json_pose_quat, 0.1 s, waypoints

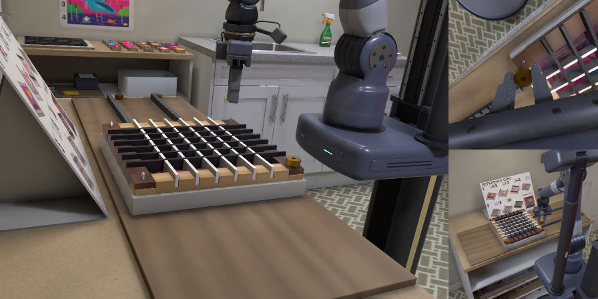R 386 0 124, -1 0 -100, 27 96 -1, 24. Base. Camera 740 858 329, -35 -87 -34, -94 34 9
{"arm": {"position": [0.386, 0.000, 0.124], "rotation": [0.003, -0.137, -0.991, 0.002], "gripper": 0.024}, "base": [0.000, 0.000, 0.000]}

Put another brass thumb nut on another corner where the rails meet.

{"arm": {"position": [0.386, 0.000, 0.090], "rotation": [0.003, -0.144, -0.990, 0.003], "gripper": 0.000}, "base": [0.001, 0.000, 0.000]}
